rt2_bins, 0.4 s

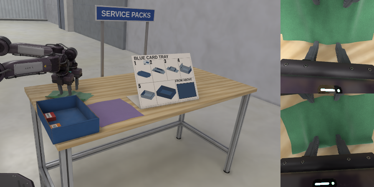R 481 2 33, 15 17 -97, 75 -66 0, 42. L 545 74 32, 0 0 -100, -75 67 0, 42. Base. Camera 145 -1212 533, 54 76 -37, 83 -56 7

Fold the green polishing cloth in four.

0 128 128 139 128 128 128 158 128 128 138 128 128 128 158 128 128 128
